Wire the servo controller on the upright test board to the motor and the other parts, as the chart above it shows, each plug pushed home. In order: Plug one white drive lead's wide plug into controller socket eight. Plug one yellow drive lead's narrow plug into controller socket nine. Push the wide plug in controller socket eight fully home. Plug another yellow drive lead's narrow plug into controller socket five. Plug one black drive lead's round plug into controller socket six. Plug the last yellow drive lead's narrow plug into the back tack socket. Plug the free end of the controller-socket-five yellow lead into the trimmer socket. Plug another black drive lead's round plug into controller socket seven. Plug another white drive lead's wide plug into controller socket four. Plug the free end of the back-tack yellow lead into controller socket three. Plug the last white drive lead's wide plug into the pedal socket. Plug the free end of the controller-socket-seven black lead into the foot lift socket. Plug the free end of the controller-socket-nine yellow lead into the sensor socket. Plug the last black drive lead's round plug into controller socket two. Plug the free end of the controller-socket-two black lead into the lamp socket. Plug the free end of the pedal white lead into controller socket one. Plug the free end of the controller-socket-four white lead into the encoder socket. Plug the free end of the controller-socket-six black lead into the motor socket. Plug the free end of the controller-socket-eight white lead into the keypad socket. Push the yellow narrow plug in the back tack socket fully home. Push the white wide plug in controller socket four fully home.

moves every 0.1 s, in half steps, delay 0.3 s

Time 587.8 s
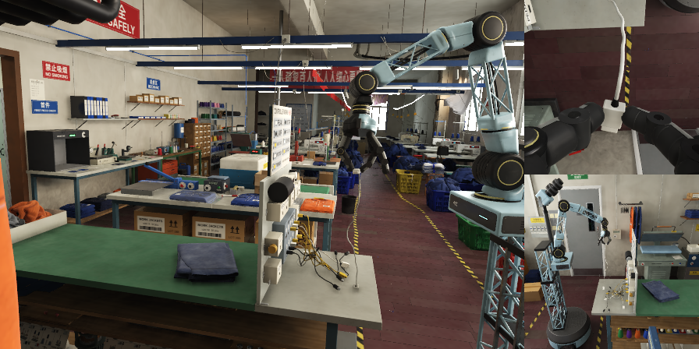C508 R580543562494598481594500467016t500481676i530594676m500520677r470595676e687423591

R463558475496520502500
R457566492496528502500
R453572503499534503500
R454574509501536502500
R452574510501536502500
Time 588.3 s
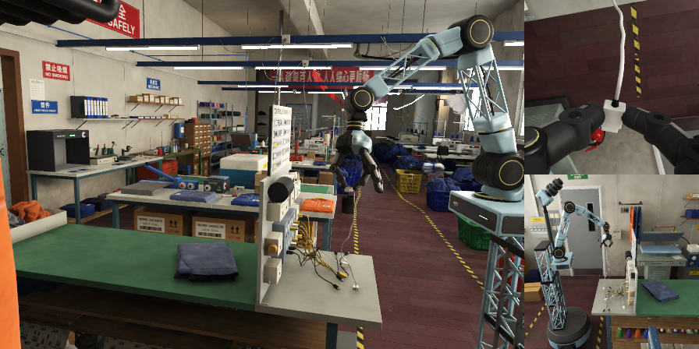C508 R571557553490597479588499452015t500481675i530594676m500520677r470595676e674427589

R453576516499536503500
R458576523499538503500
R464574538500540500500
R469574549500542500500
R473576558501544502500
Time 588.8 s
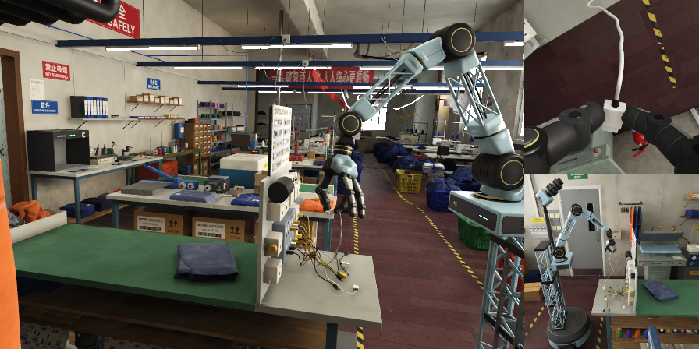C508 R560576555483597483570499428015t500481675i530594676m500520677r470595676e661434585

R477576562501544502500e456534475
R478574564501544502500e455536476
R478574564503544501500e452540480
R479578562503540501500e447546484
R480584555503534501500
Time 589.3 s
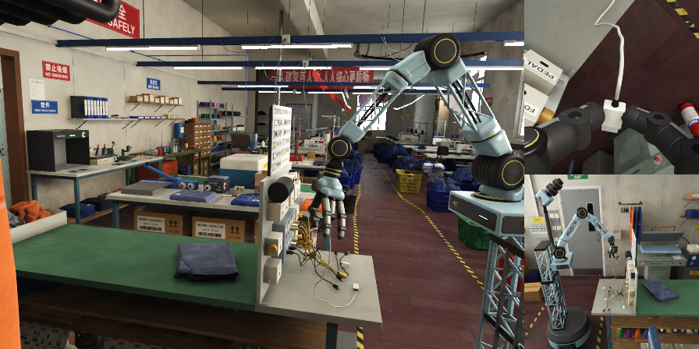C508 R552596569478597490537499407015t500481675i530594676m500520677r470595676e647443581

R483592547503526501500
R486600539503520501500
R490604537505518502500
R489602535505516502500
R488598532504514500500
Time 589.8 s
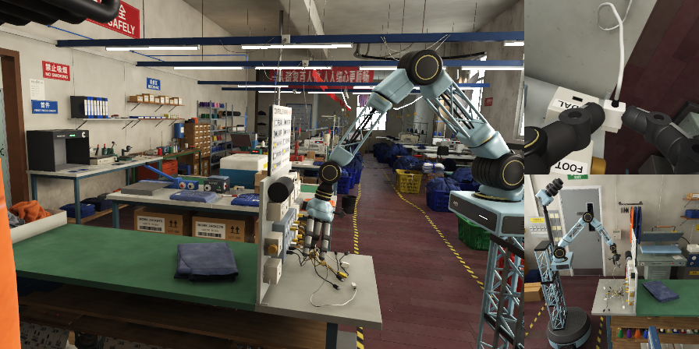C508 R546622584477597499505500400015t500481675i530594676m500520677r470595676e629459578

R486590532504512500500
R478568529503508501500
R472542521501506502500
R465518515e483532492
R464504512t500519492m500472488r500499500e488524488
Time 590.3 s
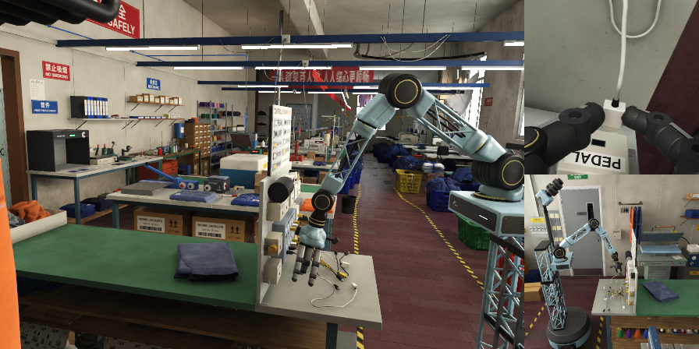C508 R543645591477597505493504400015t500481675i530594676m500520677r470595676e617475577

R470498507t500514495i500498501m500480492r500498501e493514494
R481498506t500509497m500487496r500497501e495508502
Ri500499500r500499500e496504502
R498500501501500502500i500501500
Rm500486495r500502499
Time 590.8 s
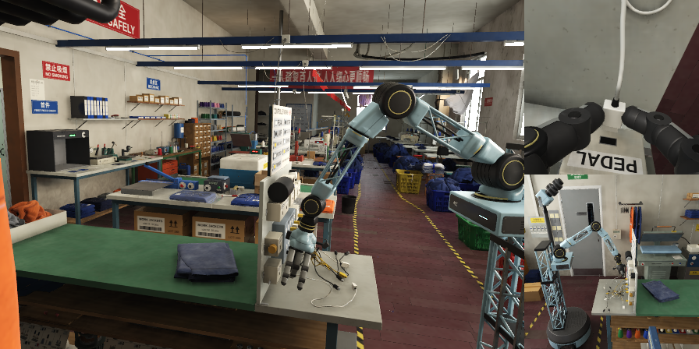C508 R534648595477597506492504400016t500481676i530593677m500520677r470593677e612484576

hold
hold
hold
R499500498502500499500
R495500498502502499500
R490500498503504501500
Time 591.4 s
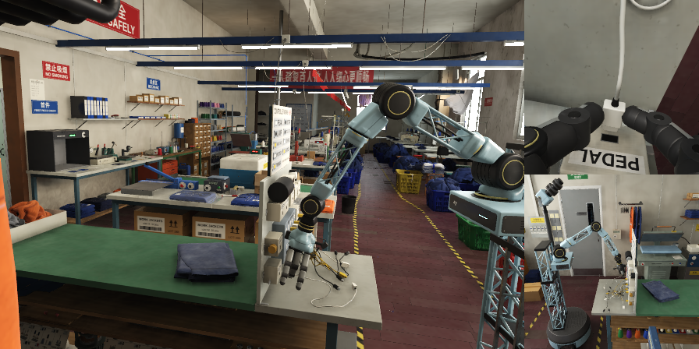C508 R534648595476597506491504400017t500480676i530594677m500520677r470594677e612484576

R488498499504504500500
R489498496504504500500
R488500499504504500500
R489502500
R490500502
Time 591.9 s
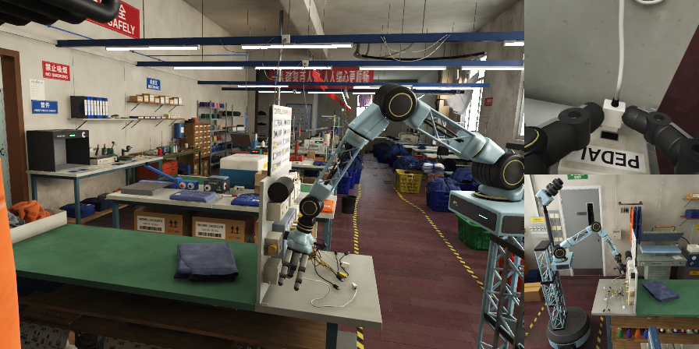C508 R532648594476597509490506401017t500480676i530594677m500520677r470594677e612485571

R492500501
R494500501
R492500501
R492500501t500511496i500501499m500484494
R490500502t500514495m500481493
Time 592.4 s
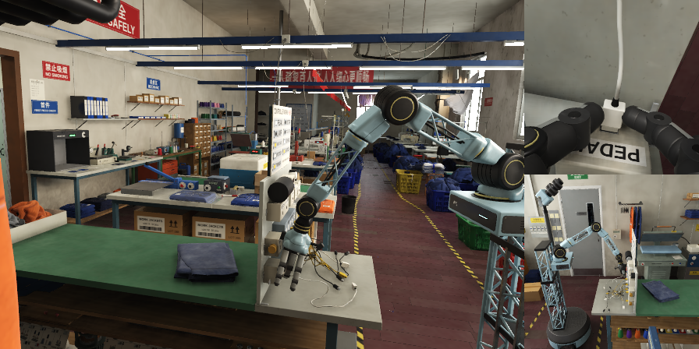C508 R529648594477597511488508401017t500480676i530594677m500520677r470594677e611488568

R490500502t500516494m500478491
R500500500t500518493m500474489
Rt500519492m500473488
hold
R502500499
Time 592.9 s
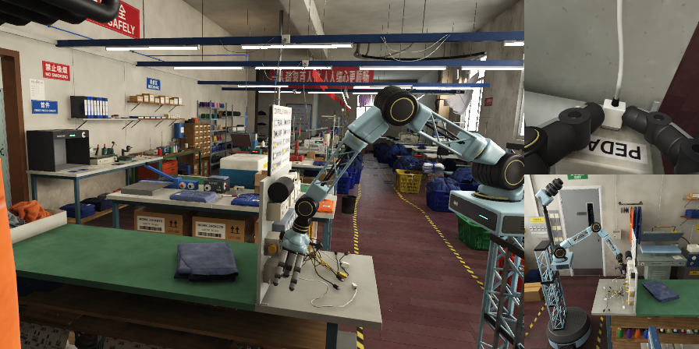C508 R528648595477597511488508401016t500481676i530594676m500520677r470594677e611488568

hold
hold
Rt500515494i500497501m500478491r500498501
R500500500500502500500t500509496i500496502m500486495r500497501
R497500499t500512496i500498501m500483494r500499501
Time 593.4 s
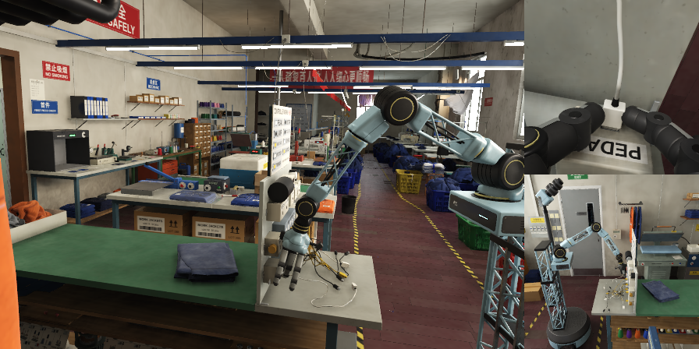C508 R529648595476597511488508401016t500481676i530595676m500520677r470594677e611488568

R496500500t500510496m500486495
R494500501i500502499r500502499
R492500501t500512495m500483493
R490498502t500515494i500502499m500479492
R488500503t500517493m500476490
Rt500519492m500473488r500501500
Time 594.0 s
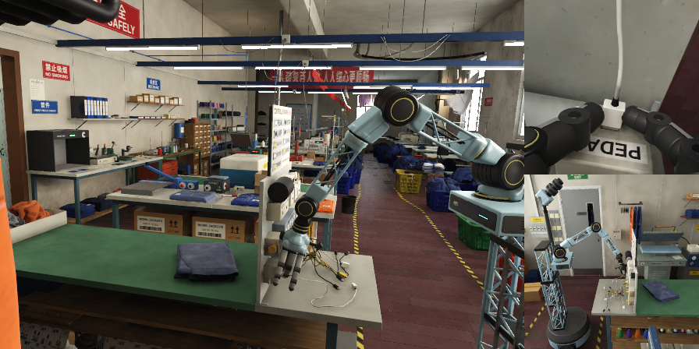C508 R528648595477597511487508401016t500481676i530592677m500520677r470593677e611489567

R500500500t500522490m500469485
hold
hold
hold
hold
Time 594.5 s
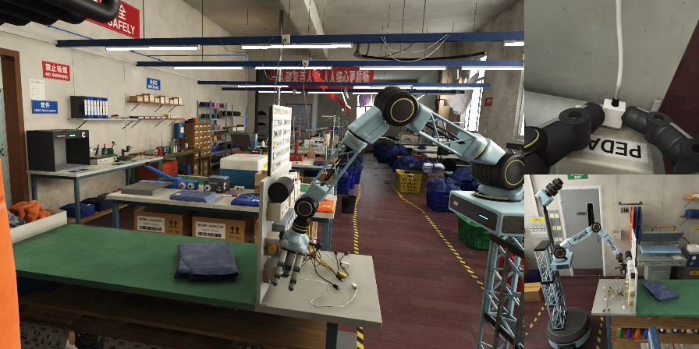C508 R528648595477597511487508401015t500481675i530594676m500520677r470595676e611488567

hold
Rt500512495m500482493
Rt500501500m500498500
Rt500499500m500501500
hold
Rt500500499
Rt500499500m500501500
Rt500495500i500502499m500504500r500502499
Rt500491500i500515492m500507500r500516491
Ri500517491m500505501r500520488
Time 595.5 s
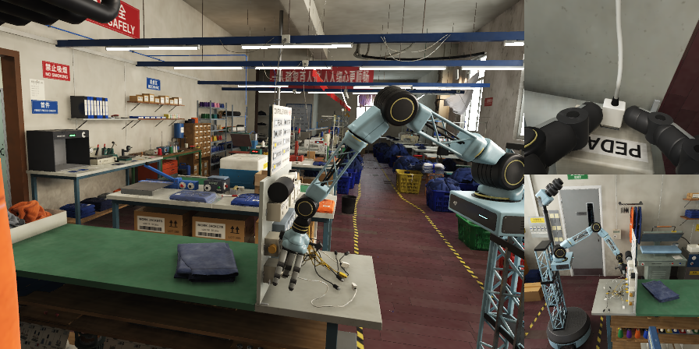C508 R528648595476597511487508401020t500479676i530594676m500522677r470595677e611488567

Rt500496500i500521488m500502501r500519488
R506500499497500503500i500517488m500499501r500514490
R516502497493502505500i500511491r500510492
R525506498492502508500r500507494
R525514498491502510500
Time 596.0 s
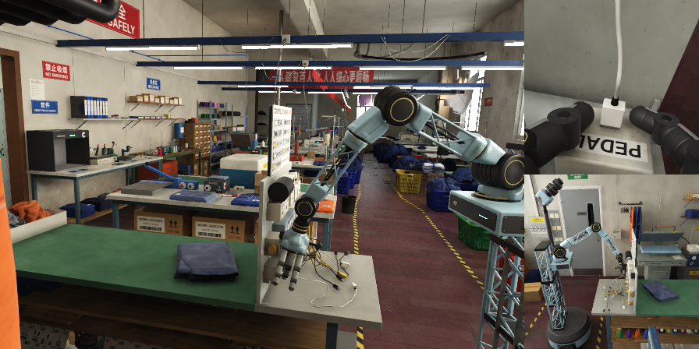C508 R528648594475596511487507401033t500471676i530619662m500527678r470617663e611488569

R518516501492502508500i500509492
R508510503i500509492
Ri500505496r500501499
Ri500502498
R502500499498500501500t500503500m500496500
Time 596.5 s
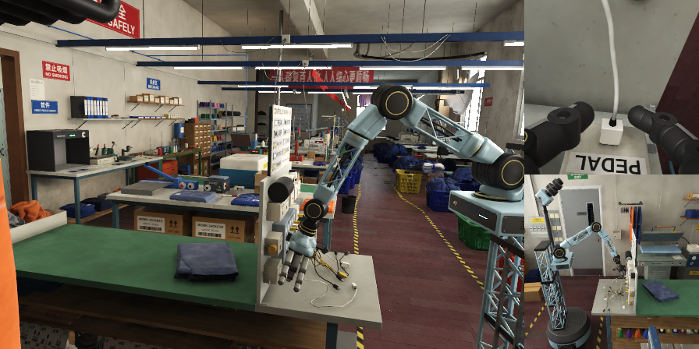C508 R533651594470595505485501401032t500471676i530623659m500526678r470624657e611485580

Rt500506500m500493500
Rt500510500m500490500
Rt500511500m500494500
Rt500505500m500494500
Rt500505500m500496500
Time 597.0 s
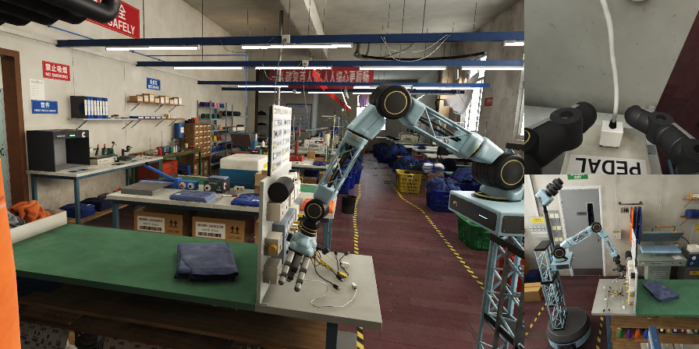C508 R533651594469595505485500401021t500476676i530625657m500520678r470625657e611484581

Rt500504498i500498501m500492497r500499501
Rt500501500i500499500m500498500r500500501
R498498501m500499500
R496498500t500502500i500499501m500496499r500498502
R493498499t500505499i500497503m500492497r500493506
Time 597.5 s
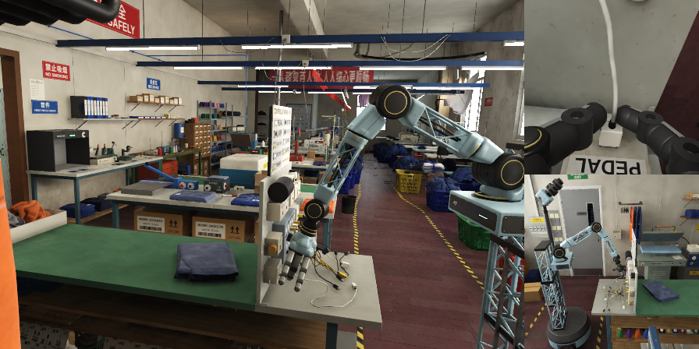C508 R533651594469595505485500401005t500484675i530623658m500512677r470624657e611484581

R491498500t500504499i500495505m500495498r500493506
R487496499i500492506m500495498r500492506
R483496501i500492506r500492506
R481498502i500492506m500496499r500493505
R481498502i500494504r500493504
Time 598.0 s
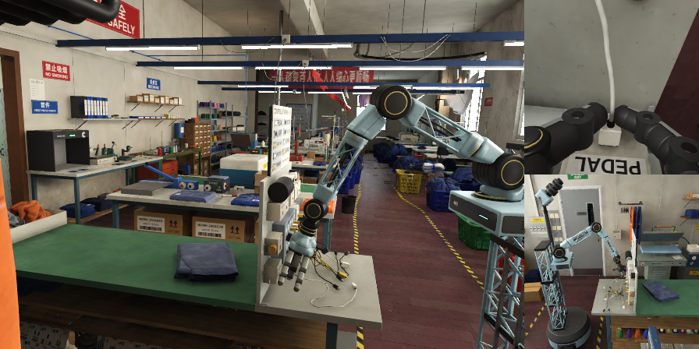C508 R533651594470595505485500401004t500484676i530619662m500511677r470617663e611485580

R481496502i500494504m500497499r500496503
Rt500503499i500497502r500498501
Rt500502499i500501500m500498499r500501499
Rt500502500i500504498r500503497
Ri500505497m500499500r500506496
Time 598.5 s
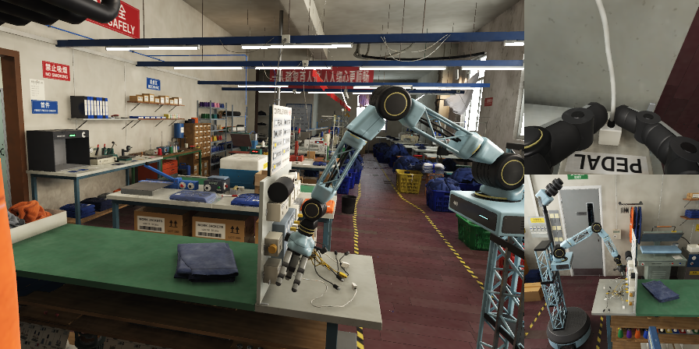C508 R531651594470595505484500401004t500484676i530609669m500511678r470609669e610485580

Rm500497499
R491498500t500502499m500498499
Ri500501499
Rt500499500i500505496m500501500r500504497
Rt500497500i500509493m500505500r500508493
Rt500496500i500509492m500506500r500510492
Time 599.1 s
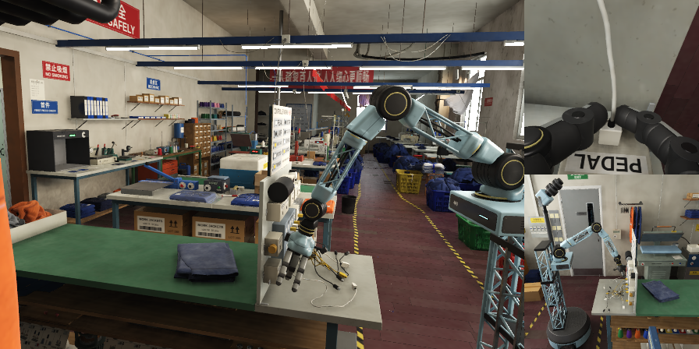C508 R531651594470595505484500401005t500484676i530614666m500512678r470614665e611485580

Rm500506501
Rt500497500i500502498m500505501
Ri500503497m500504501
Ri500503497
Ri500505496
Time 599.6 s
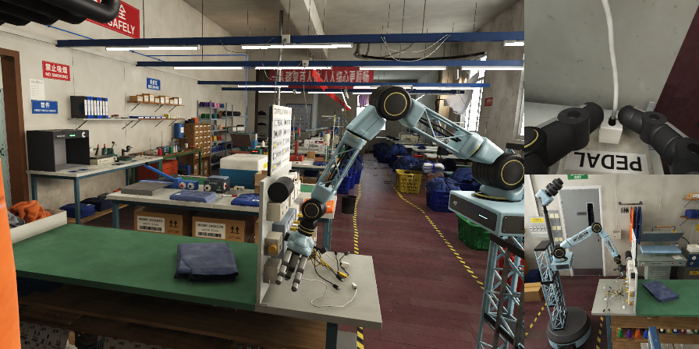C508 R531651594470595505485500401016t500479676i530620661m500518678r470625656e610485580

Rt500502499i500504496m500497499r500499501
Rt500505498i500502499m500492497r500495504
R504498498i500502499
R508498499t500502499m500497499r500498502
R517494495t500499500i500503497m500502500r500503498
R527490492t500497501m500506502r500503497
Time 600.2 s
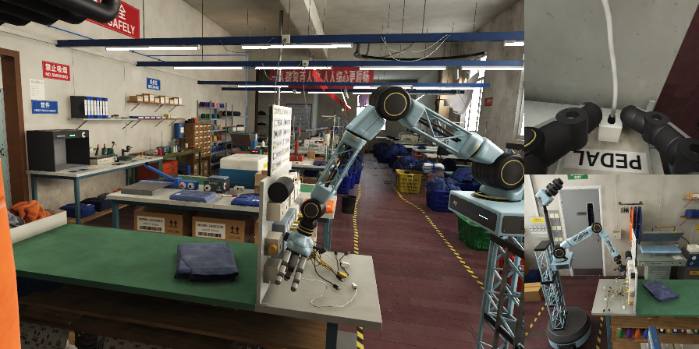C508 R530651594469595505485500401016t500479675i530621660m500518677r470621660e610485580

R540482491t500495501i500504497m500506501r500502498
R550470495501500497500t500493501i500505496m500507501r500503498
R556458504500500496500t500491500i500503497m500509500r500505496
R566450515498500490500t500489500m500511500r500502498
R570444530498502486500t500488500i500501499m500511500
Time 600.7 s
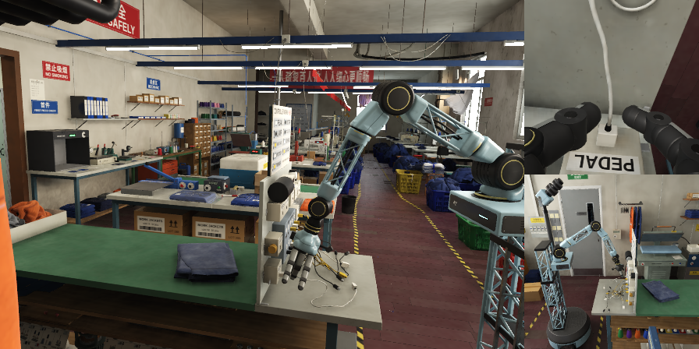C508 R539646592470595505485500401024t500476676i530624658m500522678r470622659e614478580

R571438543497504484500t500488500m500511500e544440507
R572436545496504482500t500488500m500511500
R573436547496502480500t500488500m500512500
R572436549497502479500t500488500i500502498m500512500
R572436549497504479500t500488500m500512500
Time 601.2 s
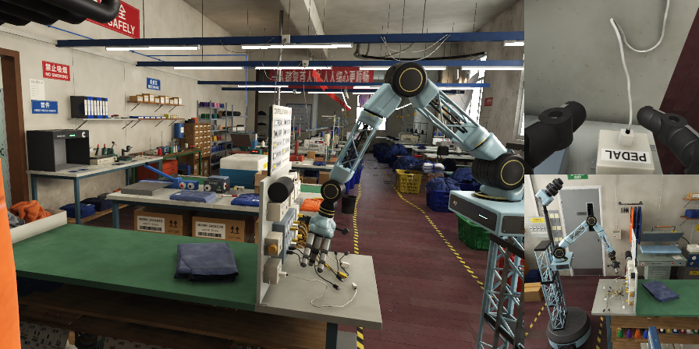C508 R555633599479598503483500401053t500461676i530623658m500537678r470625657e623465583

R573436547497504479500t500487500m500512500
R574436549497504479500t500487500m500511500
R572436549496502480500t500487500m500511500
R572436549496502480500t500488500m500511500e543464509
R572436549497504477500t500488500m500512500
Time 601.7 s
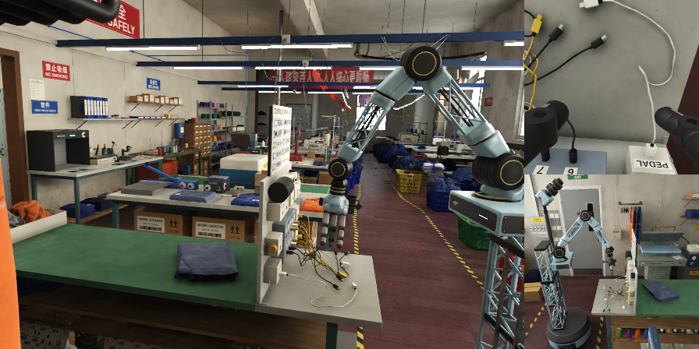C508 R575616611495600501481500402088t500444676i530623659m500555678r470625657e636451588

R573438547497504477500t500487500m500512500
R571438547496504480500t500490499
R568440546496502482500
R556448539497502484500
R541464528498502486500t500499500
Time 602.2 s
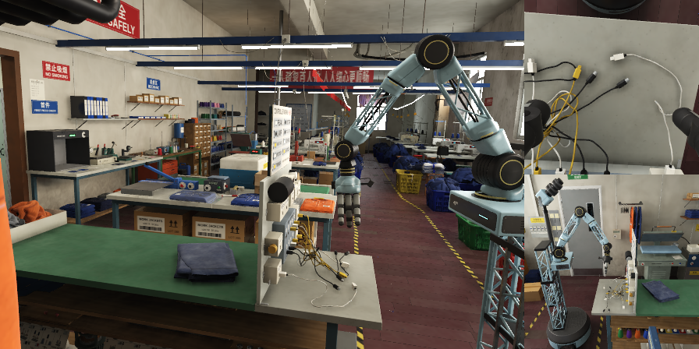C508 R597597625513599497478499402127t500424676i530623659m500574679r470625657e652438592

R523480518
R510492509
hold
hold
hold
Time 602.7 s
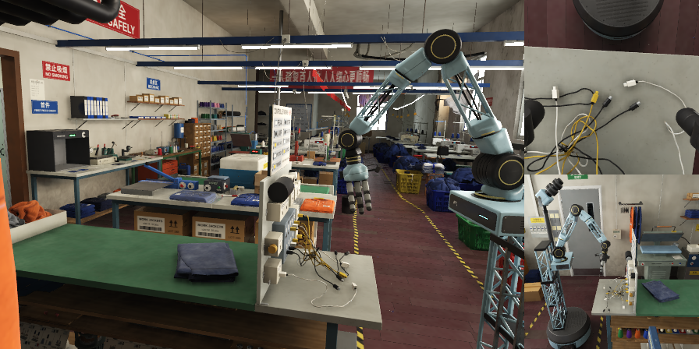C508 R606589632521598495477500403130t500422676i530623659m500575679r470625657e658435595

R499514498500508500500t500504500i500502498m500499499
R499532494502518504500t500507500m500495499
R498558486503530507500t500510500m500492500
R498578481505542511500t500510500m500490500e462524493
R497592479506550515500t500508500m500489500e453532492
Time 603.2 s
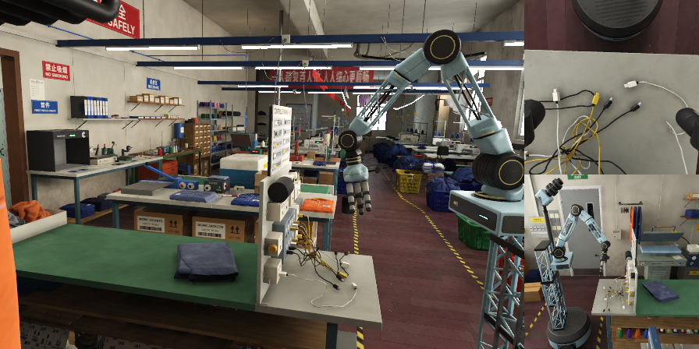C508 R607591631521598494473500404127t500424676i530623659m500574678r470625657e657435595

R497600477509554516500t500506500m500489500
R499602477510556513500t500505500m500489500
R499602477510556513500t500506500m500489500
R498602475512556512500t500508500m500489500
R498600475514556511500t500509500m500489500
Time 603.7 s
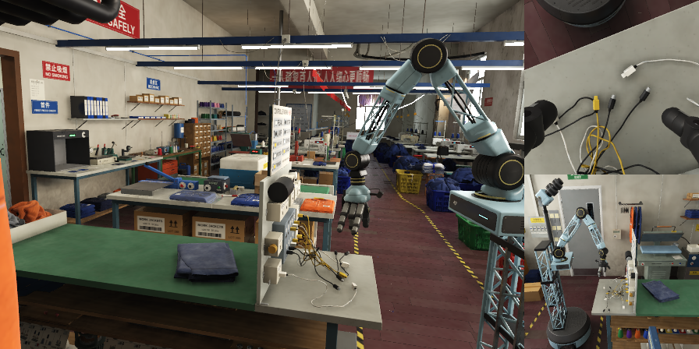C508 R606614626508599494436501423100t500435676i530622659m500559678r470625657e646443593

R497600473515554509500t500509500m500488500
R497602473515554509500t500508500m500488500
R496598476514550507500t500508500m500488500
R496588480512542503500t500510500m500489500
R495574485508528503500t500511500m500495500
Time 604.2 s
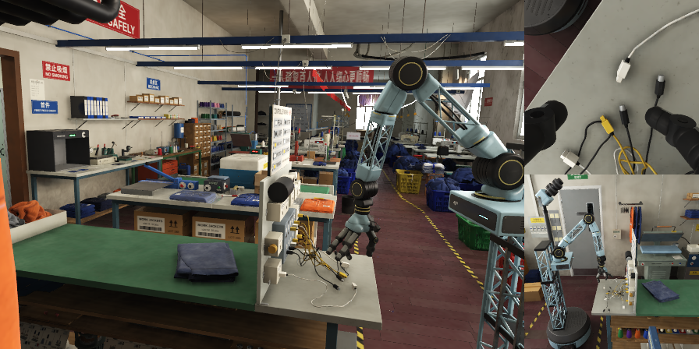C508 R605641619500600505406501466073t500446676i530622659m500542678r470625657e629458593

R498560490505514502500t500512500m500496500
R499538498501506502500t500512500
R500522500t500504500m500499500
R500510500t500505499i500501499m500490498r500498502
Rt500502500i500502498m500499500r500500499
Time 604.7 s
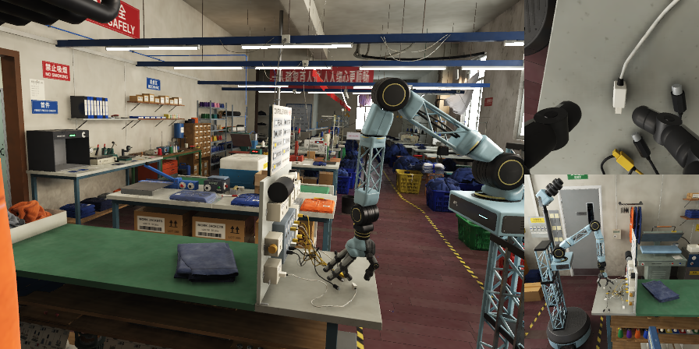C508 R604662616500599513400501494045t500462676i530622659m500530678r470625657e613479593

Rt500505500r500500499
Rt500503499m500499499r500501499
R500500500t500501500m500502500
R502510499502500504500t500501500m500501500e499506548
R501518497502498505500t500502500i500505496m500503501e501514587
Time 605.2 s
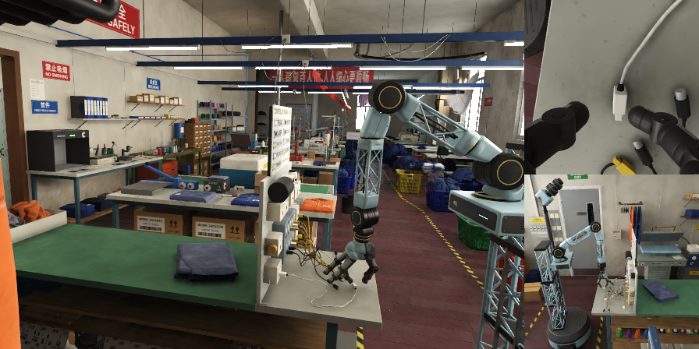C508 R604664616499599513400500494036t500467676i530621660m500527678r470624657e613480597

R499522498501498506500e499520588
R499520498501500506500i500503497
R500518496
R504514498
R507506501
